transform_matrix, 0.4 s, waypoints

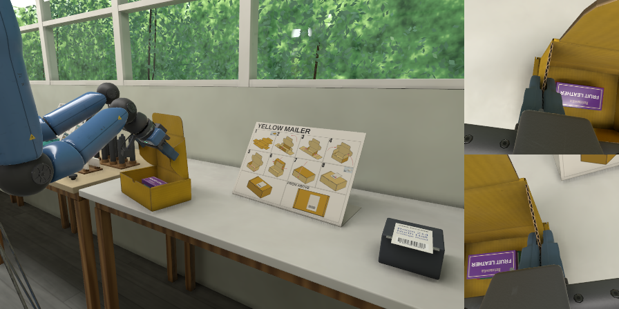R 554 -132 177, 71 -10 -70, -13 -99 1, 6. L 598 89 185, 51 -11 -85, -21 -98 -1, 6. Base. Camera -90 -871 405, 78 59 -23, 61 -79 1
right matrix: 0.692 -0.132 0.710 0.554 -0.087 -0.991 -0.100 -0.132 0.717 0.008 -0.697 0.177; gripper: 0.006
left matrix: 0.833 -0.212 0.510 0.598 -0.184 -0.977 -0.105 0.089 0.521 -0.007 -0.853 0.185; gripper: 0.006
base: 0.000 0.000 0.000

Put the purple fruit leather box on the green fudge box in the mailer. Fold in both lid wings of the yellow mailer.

right matrix: 0.482 -0.263 0.835 0.537 -0.150 -0.964 -0.217 -0.121 0.863 -0.021 -0.505 0.156; gripper: 0.000
left matrix: 0.706 -0.093 0.702 0.575 -0.047 -0.995 -0.084 0.087 0.707 0.027 -0.707 0.165; gripper: 0.000
